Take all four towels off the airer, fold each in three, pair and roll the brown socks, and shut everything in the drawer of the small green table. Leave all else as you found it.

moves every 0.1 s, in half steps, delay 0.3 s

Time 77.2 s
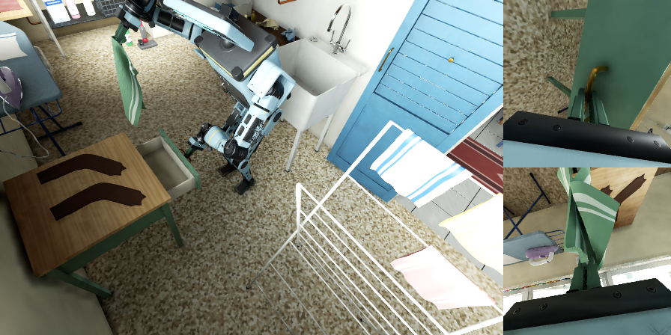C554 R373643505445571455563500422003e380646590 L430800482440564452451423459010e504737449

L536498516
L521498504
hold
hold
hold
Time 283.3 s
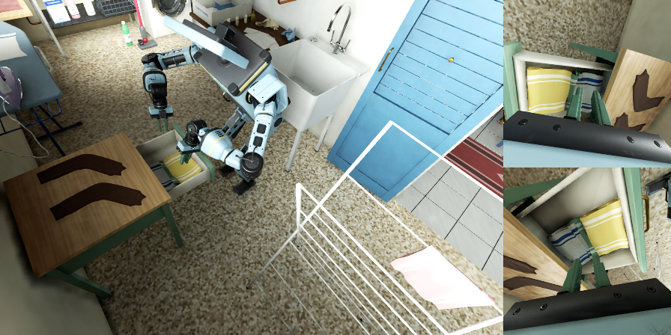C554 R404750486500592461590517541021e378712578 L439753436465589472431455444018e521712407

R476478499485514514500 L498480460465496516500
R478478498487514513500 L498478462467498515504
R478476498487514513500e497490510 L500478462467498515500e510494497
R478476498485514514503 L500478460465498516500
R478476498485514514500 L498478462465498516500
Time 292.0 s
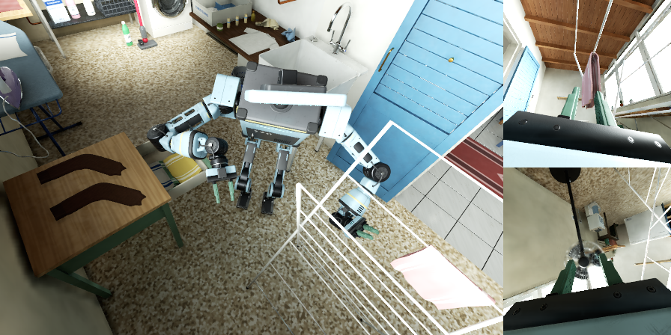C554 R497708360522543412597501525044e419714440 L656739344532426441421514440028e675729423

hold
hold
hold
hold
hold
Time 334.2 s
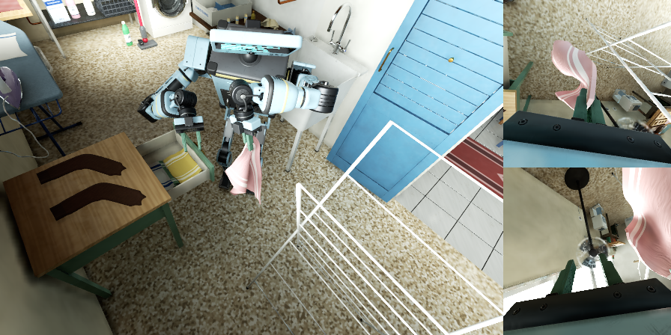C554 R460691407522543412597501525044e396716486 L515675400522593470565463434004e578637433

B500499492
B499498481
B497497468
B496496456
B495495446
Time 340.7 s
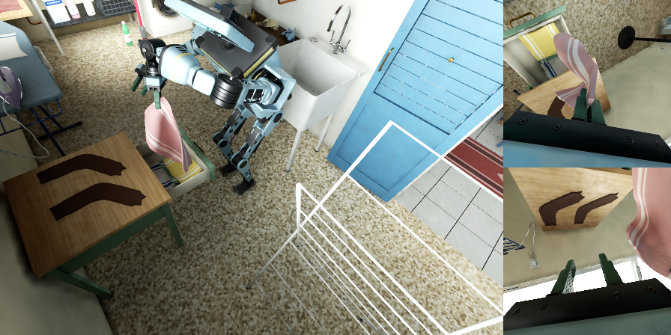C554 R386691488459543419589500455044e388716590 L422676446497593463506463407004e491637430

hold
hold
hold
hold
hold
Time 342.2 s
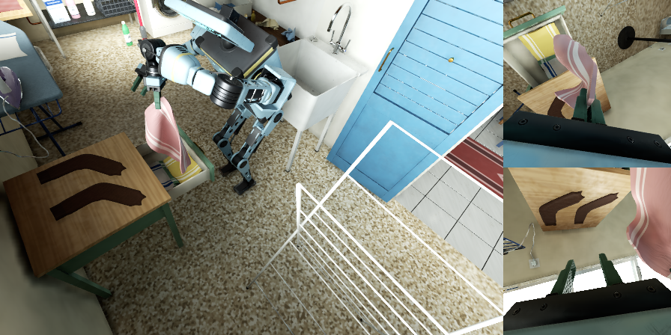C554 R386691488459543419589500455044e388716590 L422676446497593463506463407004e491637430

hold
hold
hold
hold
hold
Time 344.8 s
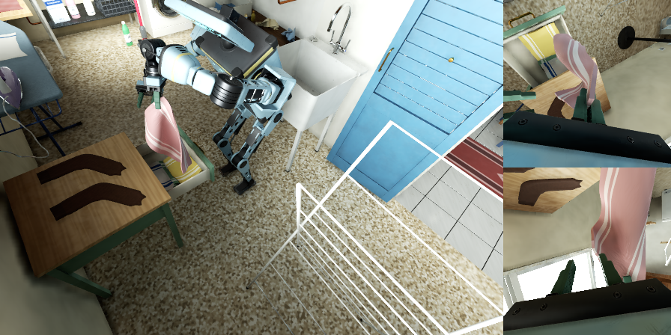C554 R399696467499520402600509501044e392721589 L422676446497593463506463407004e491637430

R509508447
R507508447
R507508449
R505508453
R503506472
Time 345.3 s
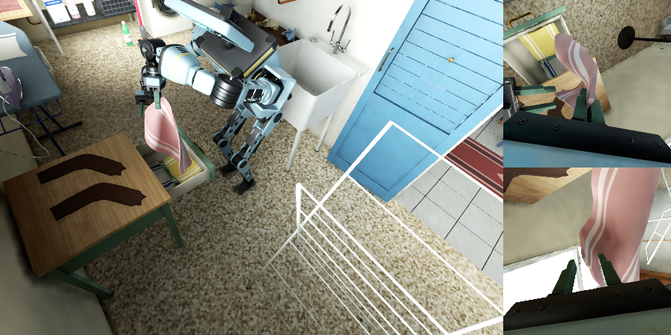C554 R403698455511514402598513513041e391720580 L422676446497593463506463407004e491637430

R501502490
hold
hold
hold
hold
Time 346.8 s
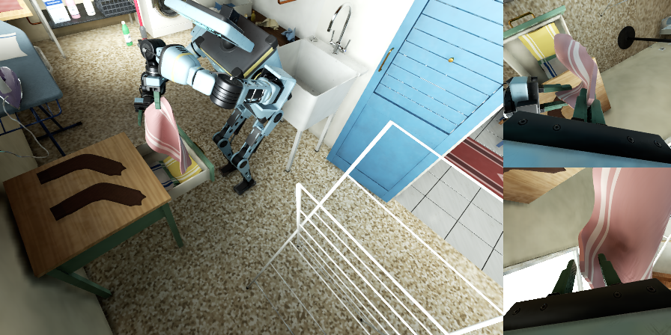C554 R404699445511515402598513513041e393721571 L422676446497593463506463407004e491637430

hold
hold
R500500500500500500491
hold
hold
hold
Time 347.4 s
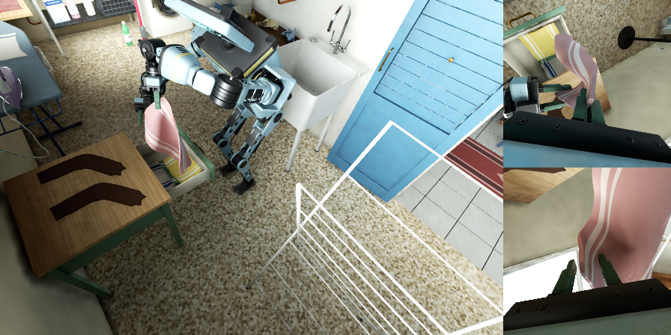C554 R404699445511515402598513513041e393721571 L422676446497593463506463407004e491637430

R500500500500500500492
hold
R500500500500500500492
hold
R500500500500500500493
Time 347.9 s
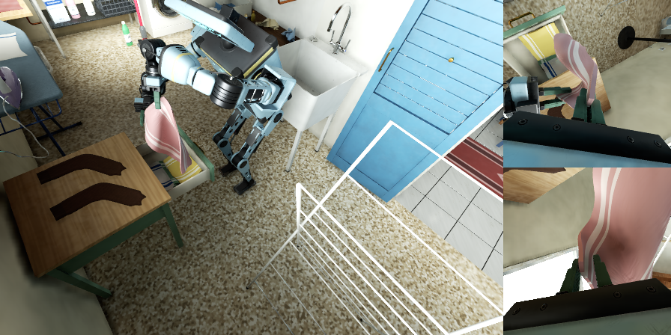C554 R404699445511515402598513513024e393721571 L422676446497593463506463407004e491637430

hold
R500500500500500500497
hold
hold
hold
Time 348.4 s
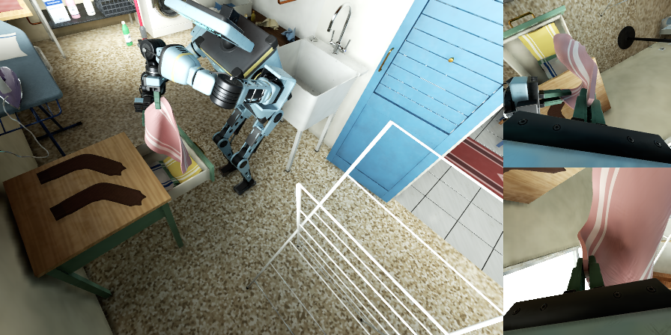C554 R404699445511515402598513513004e393721571 L422676446497593463506463407004e491637430

hold
hold
hold
hold
hold
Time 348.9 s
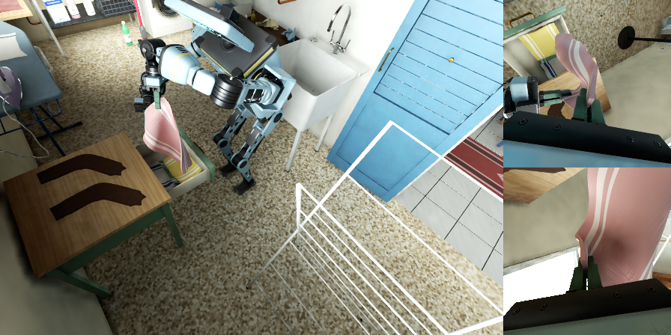C554 R404699445511515402598513513004e393721571 L422676446497593463506463407004e491637430

hold
hold
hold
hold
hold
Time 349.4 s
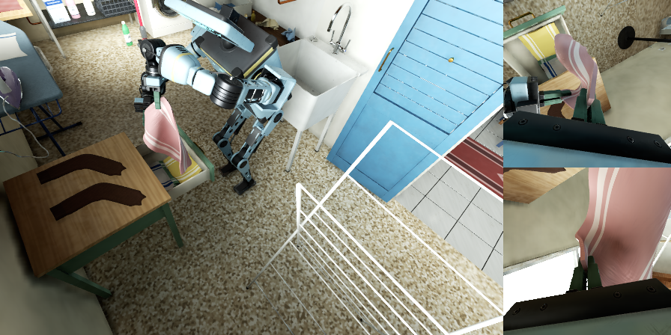C554 R404699445511515402598513513004e393721571 L422676446497593463506463407004e491637430

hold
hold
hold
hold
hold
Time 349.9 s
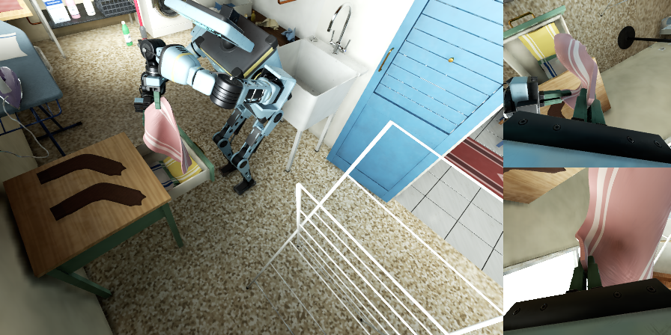C554 R404699445511515402598513513004e393721571 L422676446497593463506463407004e491637430

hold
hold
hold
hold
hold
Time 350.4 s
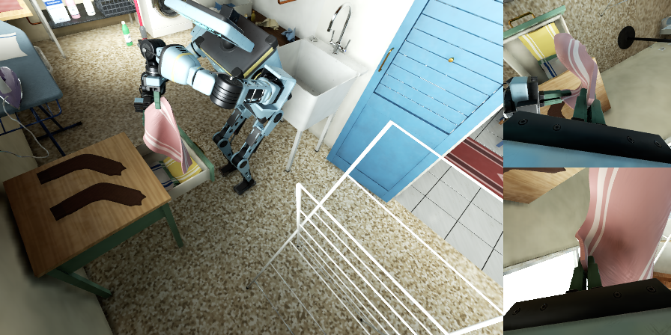C554 R404699445511515402598513513004e393721571 L422676446497593463506463407004e491637430

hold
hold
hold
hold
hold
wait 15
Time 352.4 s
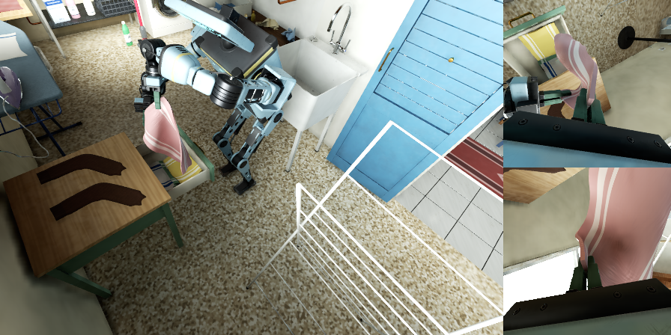C554 R404699445511515402598513513004e393721571 L422676446497593463506463407004e491637430

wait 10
R503494512511498507500 L504502504502512502500
R507486525521496512500 L507506507504524504500
R509482531526494515500 L511508507505528506500
R509486531526494515500 L509508507505528506500
R509486531526492515500 L509508507505528506500
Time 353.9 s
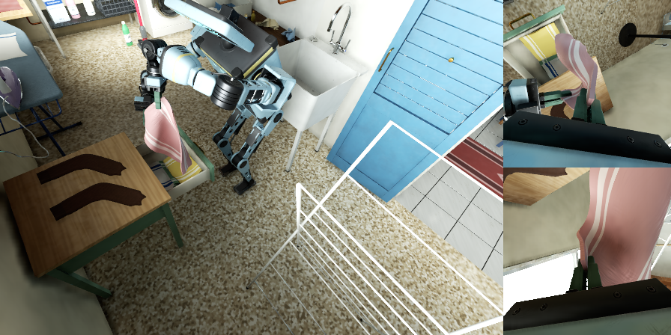C554 R404699447511520403598516514004e392719571 L423676447494593464501464407004e492637429

R509486531528492515500 L509508507505528506500
R509484531528494517500 L509506509505526506500
R509482531526494517500 L511508509505526506500
R509484531526492515500 L511508509505528506500
R509484531526492515500 L509508507505528506500e528510481
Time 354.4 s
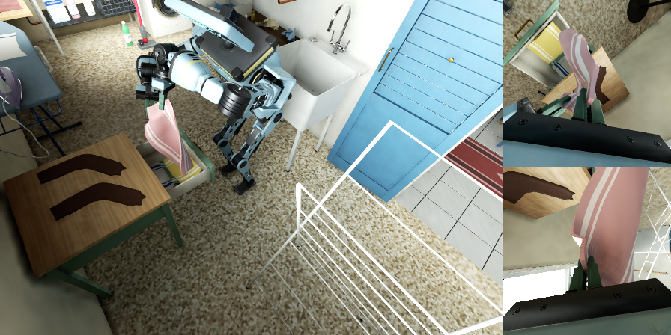C554 R407695456512545411594525525004e385706572 L425678449480594471479467408004e498640423

R509484531526494515500 L509506507505528506500
R508484533528494515500 L511506509505528506500
R508482533528494515500e492442485 L511508509505528506500
R507482531526492515500e495442486 L509508509504528504500
R508482533526492515500e498448484 L509508509504528504500
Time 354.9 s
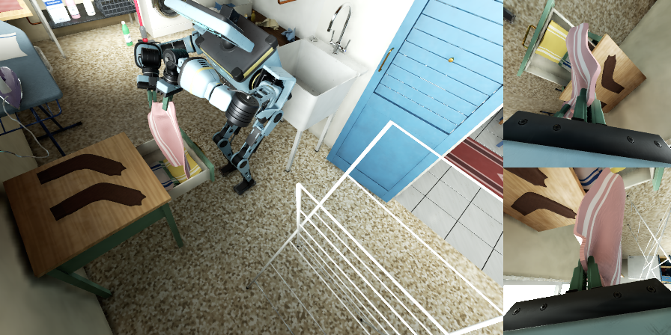C554 R409690464508566425588531537004e381692569 L428680451469593481458469415004e506644417

R508482533526494515500 L511506509505528506500
R508482533528494515500 L513508509505528506500
R508482533528494515500 L511506509505528506500
R508482533526494515500 L511508509505526506500
R505482532524494516500 L511506509505524506500
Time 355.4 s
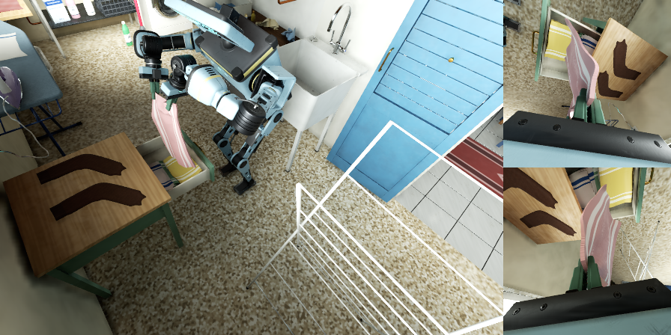C554 R411686474501583444580533550004e380678565 L431682453461592494438470427004e512649413

R502488520515496510500 L507504505502516504500
R501496508506498503500 L502502502500506500500
hold
hold
hold
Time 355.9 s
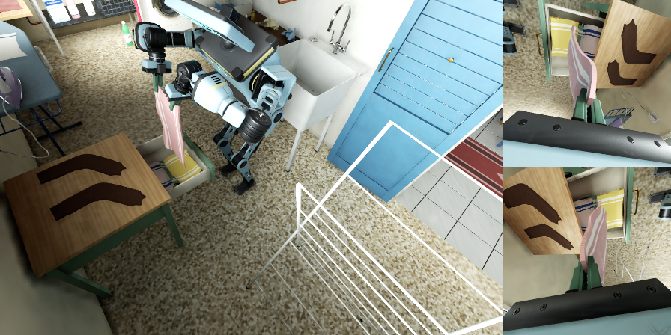C554 R413682480493592460574532560004e381668560 L433684456457590506426469440004e517654409

hold
hold
hold
hold
hold
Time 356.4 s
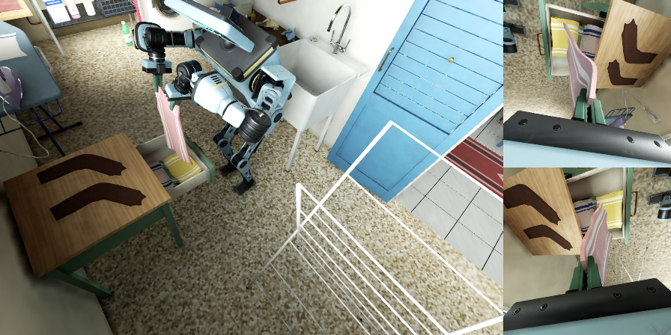C554 R413682481493592461574531560004e381668560 L433684456457590506426469440004e517655409

hold
hold
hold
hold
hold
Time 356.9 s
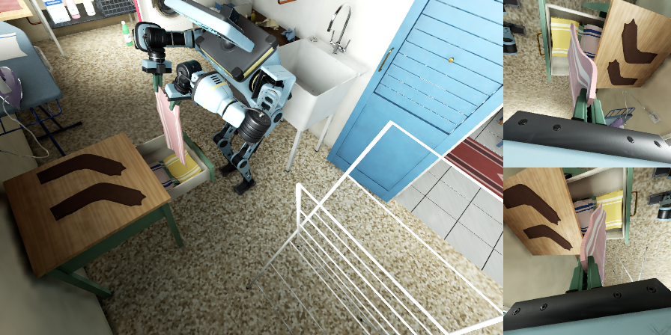C554 R413682481493592461574531560004e381668560 L433684456457590506426469440004e517655409

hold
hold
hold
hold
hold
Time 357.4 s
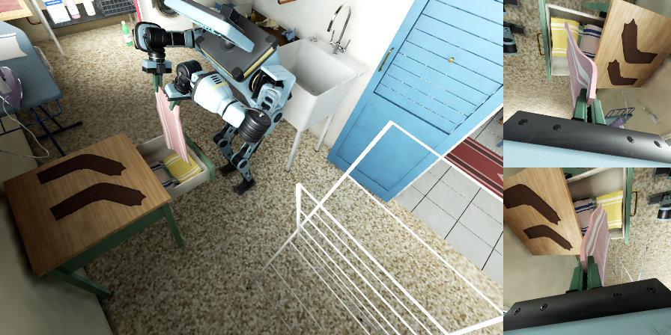C554 R413682481493592461574531560004e381668560 L433684456457590506426469440004e517655410

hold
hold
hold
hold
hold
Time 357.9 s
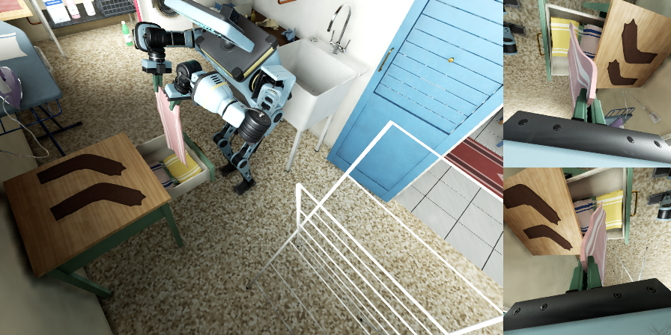C554 R413682481493592461574531560004e381668560 L433684456457590506426469440004e517655410

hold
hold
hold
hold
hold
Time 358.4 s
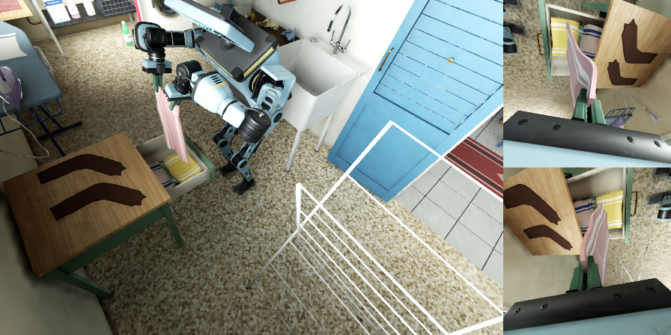C554 R413682481493592461574531560004e381668560 L433684456457590506426469440004e517655410

R498508498e500516496 L502510498e492524497
R498526498e501546486 L502526498500500498500e477568494
R498544500502500498500e500568482 L500544496e469596493
R498552500e498574484 L500552496e468602497
R500546500e498566484 L500548498498498498500e472592499
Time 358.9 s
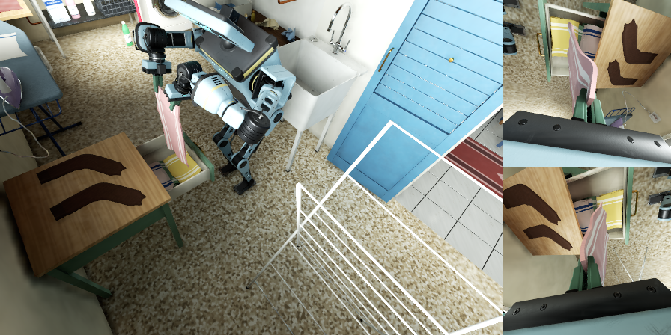C554 R413683481493592461574531560004e381669560 L433685456457590506426469440004e517656409

R500542500e500564484 L502546500e472586501
R500536500e500556484 L502538500e472578503
R500524502498500502500e500546484 L502526500e472566505
R500506502e501524488 L502508498e479540506
Re501506494 Le492514503
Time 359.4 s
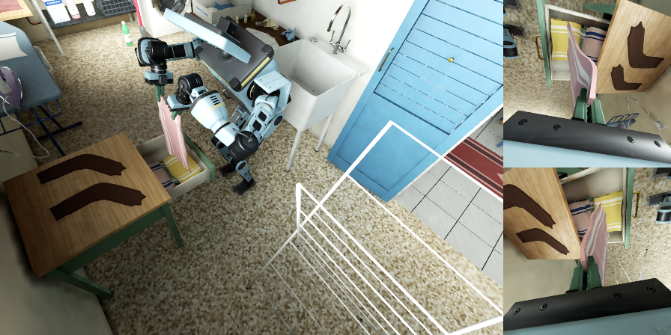C554 R413696480494592461574530560004e381687556 L433698456458590506426470440004e509682408

hold
hold
hold
hold
hold
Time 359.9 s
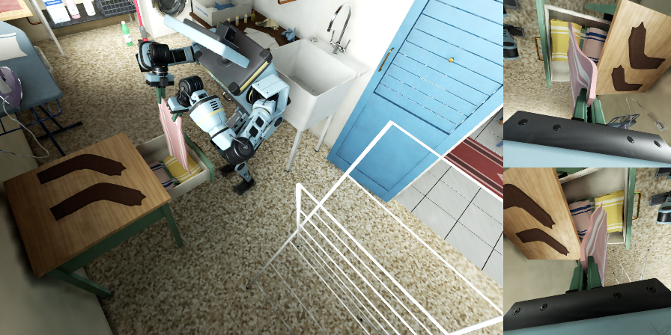C554 R413698480493592460574531560004e381694553 L433699456458590506426469440004e505692409

hold
hold
hold
hold
hold
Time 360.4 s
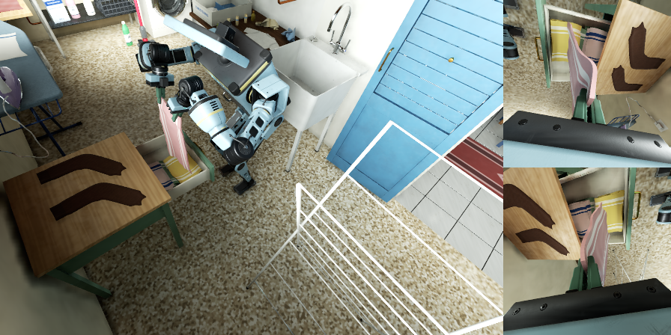C554 R413698480493592461574531560004e381694553 L433700456458590506426469440004e505692409

hold
hold
hold
hold
hold
hold
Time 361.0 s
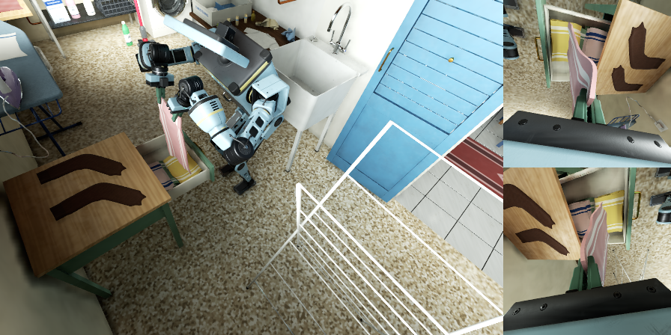C554 R413698480493592461574531560004e381694553 L433700456458590506426469440004e505692409

hold
hold
R509504511502500498500e495488511 L509506511500500498500e506490497
R518508520504500498500e492478519 L518510520502500496500e512480495
R523508526504500496500e490474523 L523510526503500494500e510484497
R523508526504500496500e491474525 L523510526
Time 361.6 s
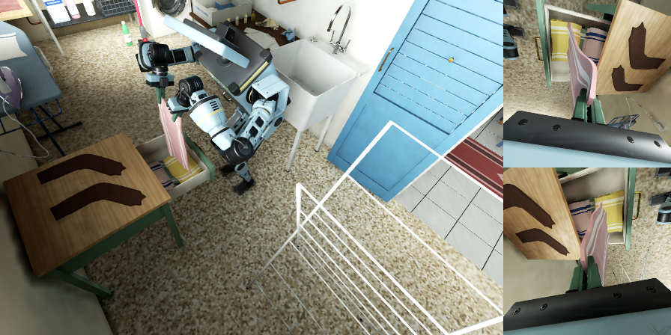C554 R413698480493592461574531560004e381694553 L433700456458590506426469440004e505692409

R521510526506500495500e492472523 L523512526504500496500
R523510524506500495500e492474523 L523512526503500494500
R525508524504500496500e493472525 L523510526503500494500
R525508524504500496500e494472523 L523512528503500494500
R523508526505500493500e497484514 L521512526504500496500
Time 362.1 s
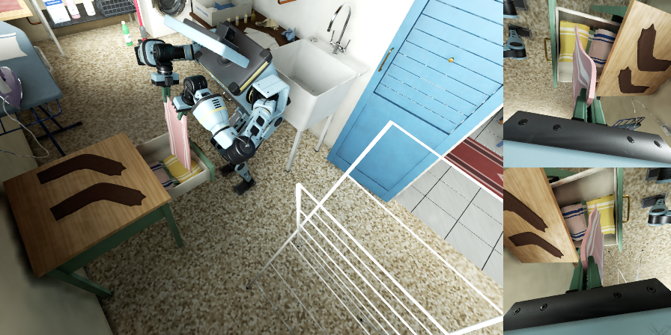C554 R419700486496593464575527561004e379687559 L438702462461592508425473439004e507690408

R520510522505500493500 L521512524504500496500
R511522513505500493500 L514520515505500493500
R502530504505500493500 L502528504505500491500
R493532495 L491532493
R487530489502500498500 L485530488
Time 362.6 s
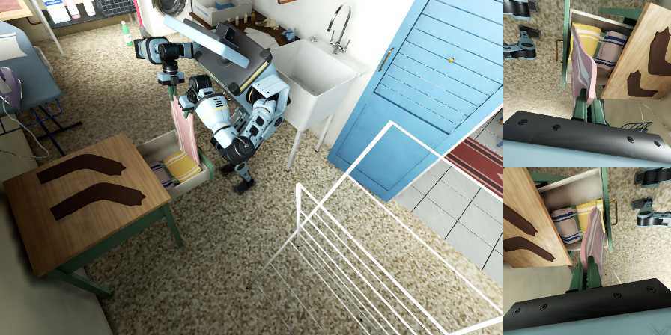C554 R425703493500595467576521562004e378683563 L444705469464593510425478438004e506690409

R480532484502500498500 L480532482502500498500
R476534480504500498500 L478534478504500498500
R474534479504500498500 L476536478504500496500
R474534479502500496500 L476534478
R474534483502500496500 L476532480502500498500
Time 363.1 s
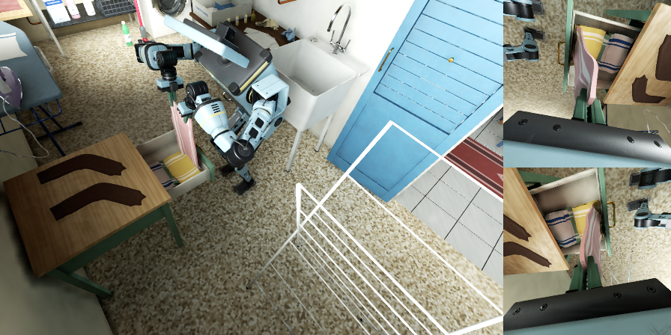C554 R423711491504595470577517562004e377689564 L442713467468594513424483437004e507696409

R476532482 L476532480502500498500
R478530482502500500500 L478532480
R478532482 L478532480502500498500
R476532482502500498500 L478530480
R476532482 L478530480
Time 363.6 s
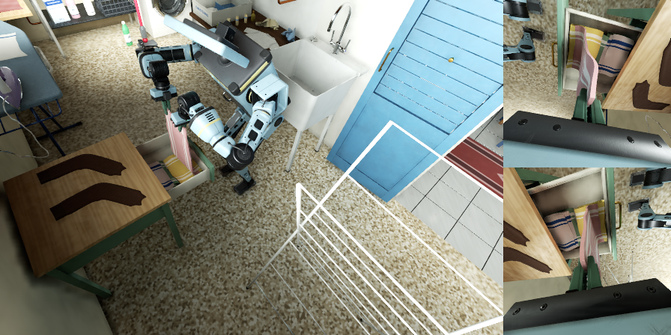C554 R416720486507596472577513563004e377695564 L435722462471594516423487437004e507701409

R478530482 L480532482500500498500
R478530482502500500500 L480532482502500496500
R476530482502500498500 L478530480
R476532482 L478532480
R476532482 L478532480502500498500
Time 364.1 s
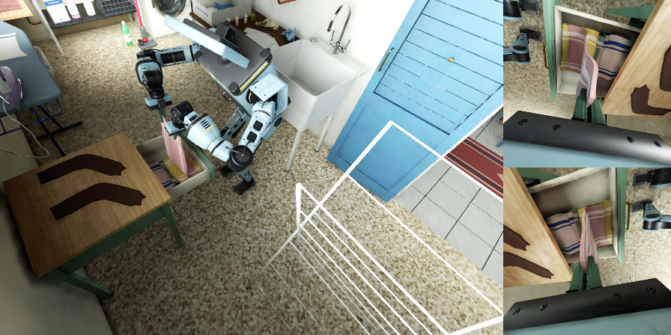C554 R410729481508596474577511563004e378699564 L429731456472595517423489437004e507706410

R480528484502502498500e502506498 L480528482
R487516491 L489518489
hold
R500500500
hold
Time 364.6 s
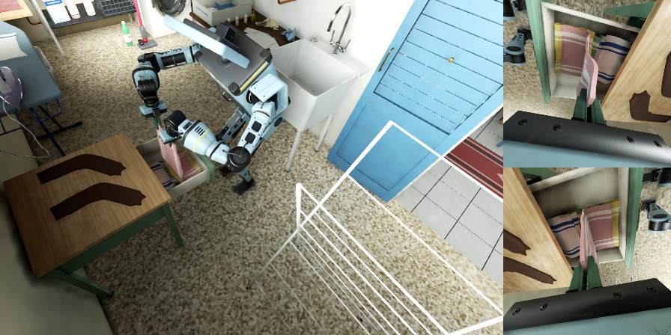C554 R404737476510596475577508563004e379703562 L423739451474595519423491437004e505709412

L500500498
hold
hold
hold
L500500500
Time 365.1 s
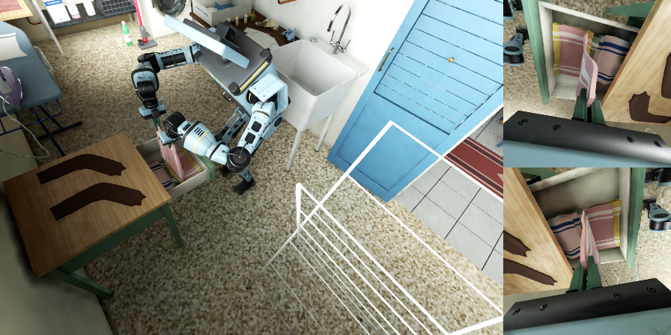C554 R403738475510596475578508562004e379703562 L423740451474595518423491437004e505710412

hold
hold
hold
hold
hold
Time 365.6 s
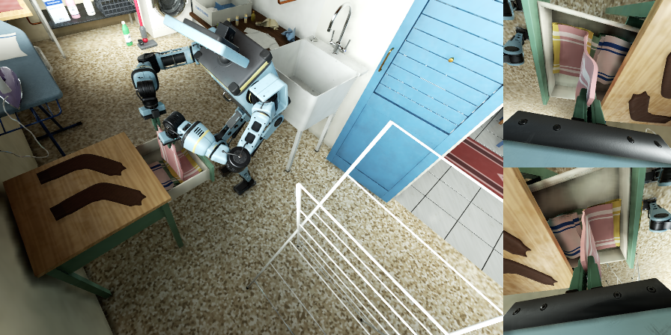C554 R403738475510596475578508562004e379703562 L423740451474595518423491437004e505710412

hold
hold
hold
R491516491502498500500 L491514493502500498500
R484530486502498498500 L482528486504500496500
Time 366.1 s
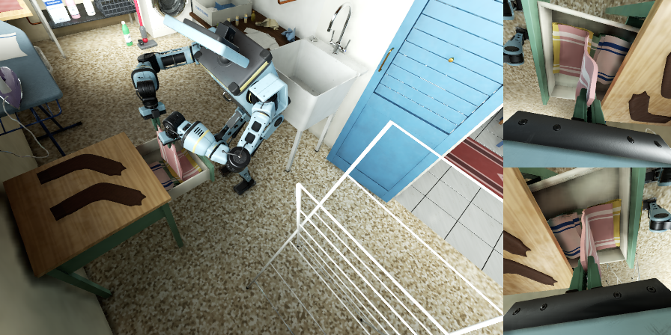C554 R403738475510596475578508562004e379703562 L423740451474595518423491437004e505710412

R493534493504500496500 L491534495503500494500
R507530507504500496500 L509530507504500496500
R518530514504500496500 L518530514504500496500e512510499
R520530516504500496500 L520530516504500496500
R518532516504500496500 L518530514503500494500
